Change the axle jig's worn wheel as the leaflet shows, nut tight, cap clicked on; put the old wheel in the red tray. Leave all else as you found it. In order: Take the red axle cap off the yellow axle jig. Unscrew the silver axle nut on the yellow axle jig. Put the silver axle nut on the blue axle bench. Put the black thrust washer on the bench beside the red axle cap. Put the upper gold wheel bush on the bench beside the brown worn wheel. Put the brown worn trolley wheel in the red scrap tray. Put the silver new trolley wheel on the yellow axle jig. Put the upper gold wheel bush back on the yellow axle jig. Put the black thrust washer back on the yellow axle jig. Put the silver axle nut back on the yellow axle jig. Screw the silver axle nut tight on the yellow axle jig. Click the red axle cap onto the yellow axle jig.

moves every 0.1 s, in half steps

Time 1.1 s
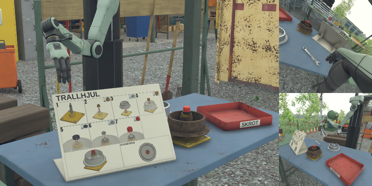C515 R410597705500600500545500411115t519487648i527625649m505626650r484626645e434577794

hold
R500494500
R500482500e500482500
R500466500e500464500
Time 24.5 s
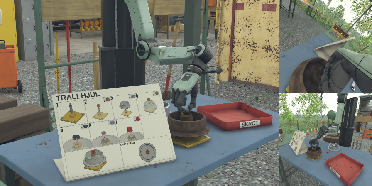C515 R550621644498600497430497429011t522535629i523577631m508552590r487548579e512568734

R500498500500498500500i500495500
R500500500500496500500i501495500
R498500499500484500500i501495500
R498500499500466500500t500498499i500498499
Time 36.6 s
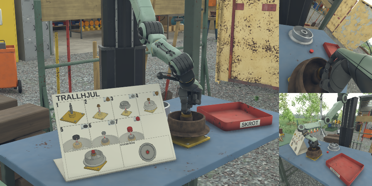C515 R552621644502600503545497589005t523539628i524571630m508554576r487552567e514544691

R498500499502518501500t500499500i500500501
R498502499502534501500i500501500
R498502499502552501500t500499500
R498502499500566500500t500499500i500501499
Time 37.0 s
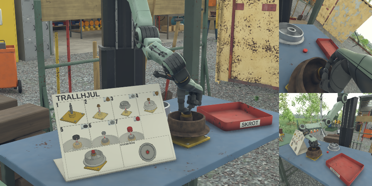C515 R552621643502600503570496571007t522537628i524573631m508554576r487552567e510549695

R496500499500572500500t501497500i500502499
R497500500500572500500t500495500i499504499
R498502499500572500500
R498502499500572500500t500499500m500500501r500500501
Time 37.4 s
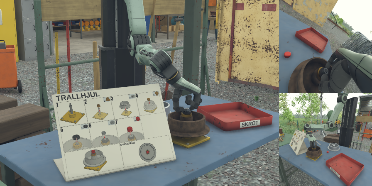C515 R552621643503600501597497524014t522532628i523578630m508554576r487552567e502561711

R497502500500572500500t500502500i500501500m500499506r500498505
R496502502498572499500m500498509r500499506
R498500503498572499500i500501501m500498509r500499506
R499500502499572502500m500500507r500499506
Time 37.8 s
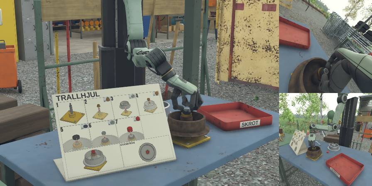C515 R551621643504600500595496469012t522534628i523578630m508551586r487550574e498568728

R497502500499570502500r500498505
R499502502497566500500m500501503r500498504
R499502502497562500500
R499502502500558500500
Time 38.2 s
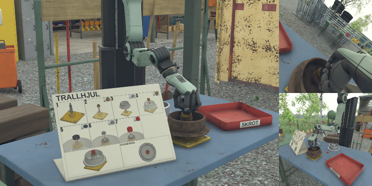C515 R550621643503600498569497427012t522535628i523579631m508552589r487548579e496572742

R499502502500554500500
R499502502499554502500
R500502503499554502500
R500500503499552502500
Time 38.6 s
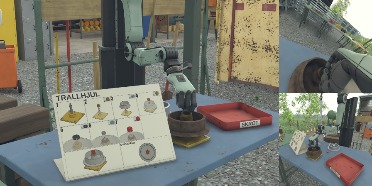C515 R550621643502600497533497406012t522535628i523579631m508552589r487548579e496573748

R500500503499552502500
R499500502499552502500
R499502502500554503500
R502502501502558501500
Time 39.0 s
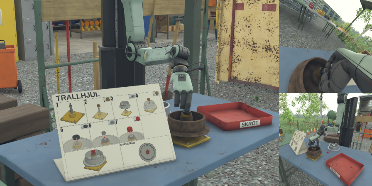C515 R550621643501600497492497400012t522535628i523579631m508552589r487548579e498572747

R502500501502562501500
R500500503500566503500
R502500501500570503500
R503500502502572501500
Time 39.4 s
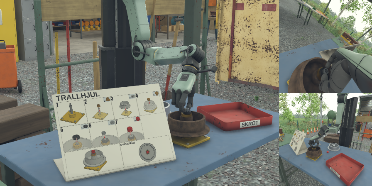C515 R550621644499600496444496417012t522535628i523579631m508552589r487548579e506570740

R503500502502572501500
R502500501502572501500
R502500501503572502500
R503500502504572501500
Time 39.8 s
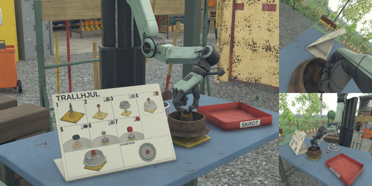C515 R550621644497600497409496460012t522535628i523579631m508552589r487548579e519564728

R502498501503566500500
R502498501502556501500
R502500501503540502500
R500498500504518501500
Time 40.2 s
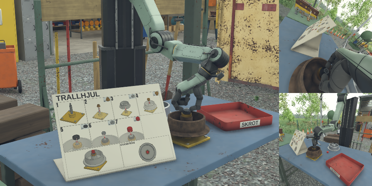C515 R551621644496600499400496495012t522535628i523579631m508552589r487548579e527556716

R500498500503504500500
hold
hold
Rt500503501i500497500
Rt500504501i501495500
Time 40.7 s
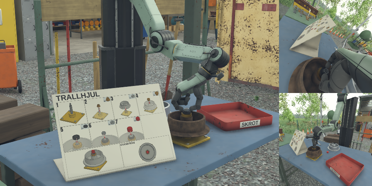C515 R551621645496600500400496496011t522535628i523578631m508552589r487548579e528556715

Rt500504500i501495500
R500500500500496500500i501495500
R497500500500482500500t500497500i500495500
R497500500500466500500t500500499i500497498m500500499
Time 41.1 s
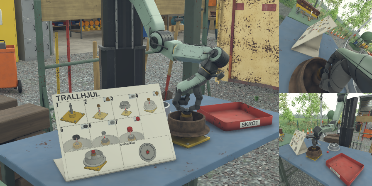C515 R550621644496600500401496490007t522537629i524573631m508552589r487548579e527557717

R500500500500450500500t501506497i501494496m500500496r500500497
R500500500500436500500t501511495i502492495r500500496
R498500499498430499500m500500496
R498500499498428499500t501510496i502490496m500500496r500500497
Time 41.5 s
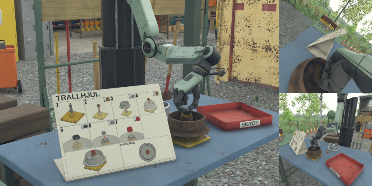C515 R550621644497600499415497447004t523539628i525572630m508553585r487548576e518565729

R498498499498428499500i501490496m500500496r500500497
R498498499498428499500m500500496r500500497
R500500497498428499500m500500496r500501497
R500500497498430499500m500500496r500501497
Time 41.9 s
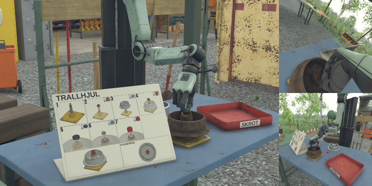C515 R550621644498600498456497410004t523539628i524571630m508553580r487548572e506571740

R498498499498434499500
R500500497498436499500m500501497r500501497
R500500497498440499500
R500498497500444497500
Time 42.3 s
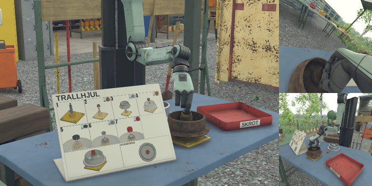C515 R550621643499600497505497400005t523539628i524571630m508554576r487550568e498572747

R500500497500446497500r500502499
R501500498500446497500
R501500498501446498500
R501500498501446498500
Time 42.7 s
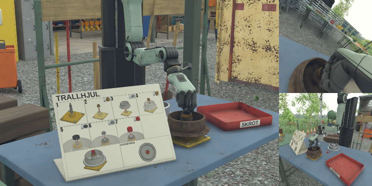C515 R550621643501600497545497411005t523539628i524571630m508554576r487552567e496573747

R501500498501446498500
R501500498501446498500
R501498498500444500500
R501498498500440500500
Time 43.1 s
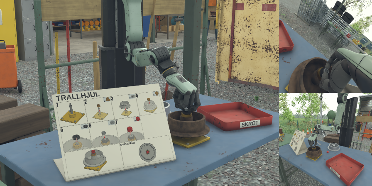C515 R551621643503600497578496437005t523539628i524571630m508554576r487552567e496572741

R501500498503436500500
R501500498503432500500
R501498498503428500500
R503498500503428500500
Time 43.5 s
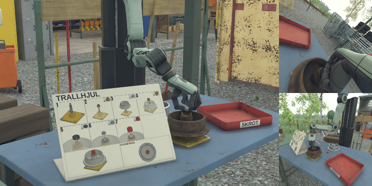C515 R551621643504600499599496484005t523539628i524571630m508554576r487552567e498568726

R503500500502428501500
R503498500502428501500
R502498501502428501500
R502498501502428501500
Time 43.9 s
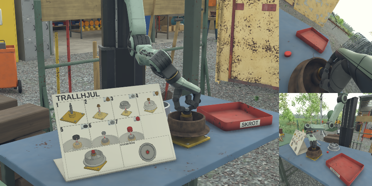C515 R552621643504600500592496538005t523539628i524571630m508554576r487552567e502560709

R502498501503428502500
R502498501503428502500
R502498501502434501500
R502498501500444503500
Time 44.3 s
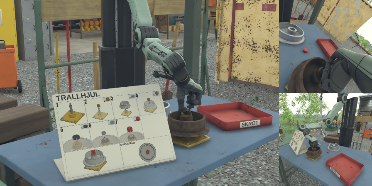C515 R552621643503600502560496580005t523539628i524571630m508554576r487552567e510548695

R500498500500462503500
R500498500500482503500
hold
hold
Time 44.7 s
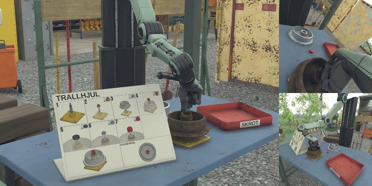C515 R552621644502600503545497589005t523539628i524571630m508554576r487552567e514544691

Rt500507497i502492496
R500498500502504501500t500502499i501497499
R500498500502518501500t500499500i499500500
R498500499500534500500i499501500
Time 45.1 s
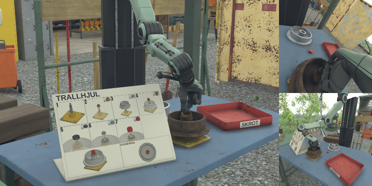C515 R552620644502600503550496586006t523537628i524572631m508554576r487552567e513545692

R497500498500552500500
R498500499500564500500t500499500i500501500
R498500499500570500500t501496500i500503499
R498502499500572500500t501494501i500504499
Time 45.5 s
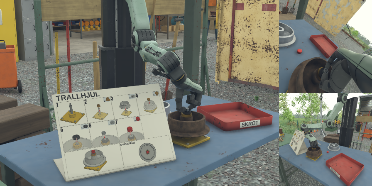C515 R552620643502600502583497555009t523536628i524575631m508554576r487552567e505555703

R497502500498572499500t501495500
R497502500498572499500t500499500i500503500m500499502r500499502
R497502500498572499500t499502499m500499507r500498506
R497502500498572499500t499503500r500497508
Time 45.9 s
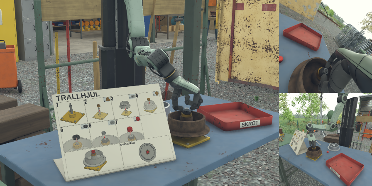C515 R551620643503600501600497503014t523532628i524579630m508553578r487551570e499565720

R497502500498572499500m500500507r500498508
R497502500500570500500m500500507r500499506
R498502503500568500500m500500506
R499502502497566500500r500500502
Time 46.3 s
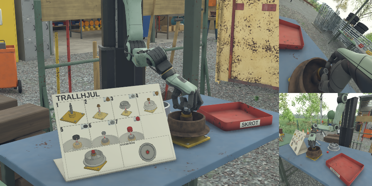C515 R551620643503600500587497451012t523534629i524579630m508552588r487548579e497571736

R499500502497562500500
R499500502499558502500m500500501
R499502502499554502500
R499502502499554502500
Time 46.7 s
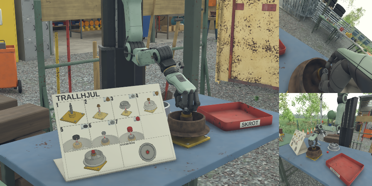C515 R550620643503600498556497417012t523534629i524579630m508552589r487548579e496572745

R499502502499552502500
R500502503499552502500
R500502503499552502500
R500502503499554502500
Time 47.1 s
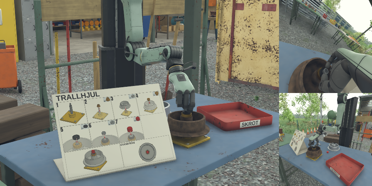C515 R550620643501600497519496402012t523534629i524579630m508552590r487548579e496573748

R502500501499556502500
R502500501502558501500
R500502503502560501500
R499502502502566501500
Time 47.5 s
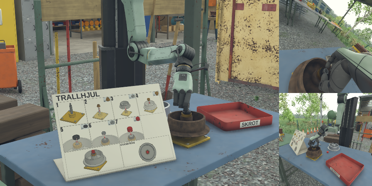C515 R550620644500600496474496403012t523534629i524579630m508552590r487548579e501572744

R502500501502570501500
R502500501502572501500
R503500502502572501500
R503500502503572502500
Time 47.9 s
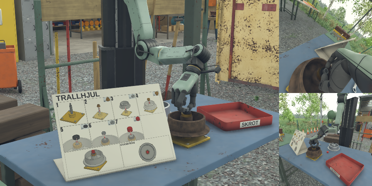C515 R550620644499600496428497431012t523534629i524579630m508552590r487548579e512568734

R502500501503572502500
R502500501503572502500
R502500501503566502500
R503498500503556500500
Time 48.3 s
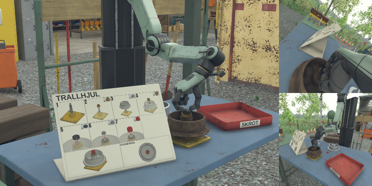C515 R550621644497600498403496478012t523534629i524579630m508552590r487548579e524560721

R500498500503540500500
R499498502503520500500
hold
hold
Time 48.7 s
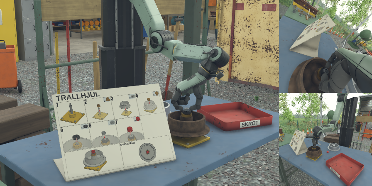C515 R550620645497600499400497497012t523534628i524579630m508552590r487548579e527556716

hold
Rt500503500i500497500
R501502498500498500500t500504500i500496500
Ri500496500
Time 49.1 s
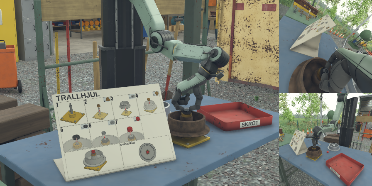C515 R551621644497600499400497496008t523537629i524576630m508552590r487548579e527556715

R500500500500496500500t499503500i500496500
R499498502500482500500t499497500i500496500
R497500500500466500500t500497500i500500501
R497500500500450500500t501502498i501497498m500500499r500500499
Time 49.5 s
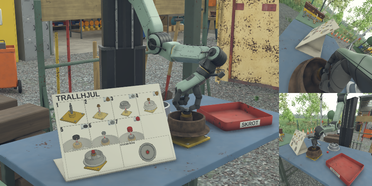C515 R550620644497600499403497477009t522535629i524574631m508552590r487548579e525559719

R498500499500436500500t501508497i501493496m500499496r500500496
R498500499500430500500t501511496i502490495
R498498499497428500500m500500496r500500496
R498498499497428500500t501510496i502490496m500500496r500500497
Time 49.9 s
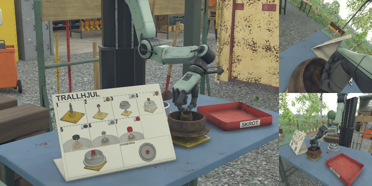C515 R550621644497600498428497431005t522538628i524572630m508552585r487549575e515567732

R498498499498428499500t501510496m500500496r500500497
R498498499498428499500m500500496r500501497
R500498497498428499500m500500496r500501497
R500500497498432499500
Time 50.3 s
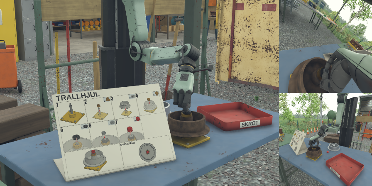C515 R550620644498600497475497403004t522539628i525572630m508552579r487549571e503571742

R498500499500436497500m500501497r500501497
R500498497500440497500
R500498497500444497500
R500498497498444499500m500501498r500502499
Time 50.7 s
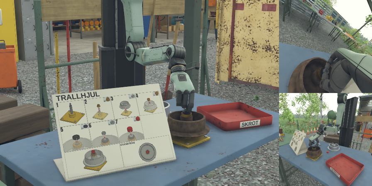C515 R550620643500600497520497402005t522539628i525572630m508553577r487550568e497572747

R500498497498446499500
R501498498500446497500
R501498498500446497500
R500498497501446498500
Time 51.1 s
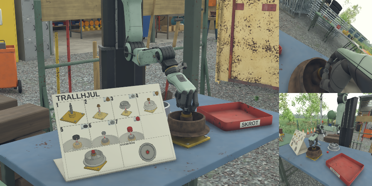C515 R550620643501600497558496419005t522539628i525572630m508554576r487552568e496572746

R501498498501446498500
R501498498501442498500
R501498498501440498500
R501498498501436498500
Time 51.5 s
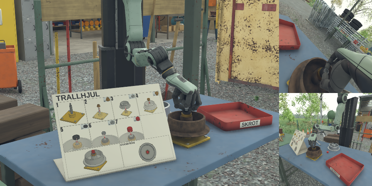C515 R551620643503600498588496452005t522539628i525572630m508554576r487552568e496571738

R501498498503432500500
R501498498503430500500
R503498500503428500500
R503498500502428501500
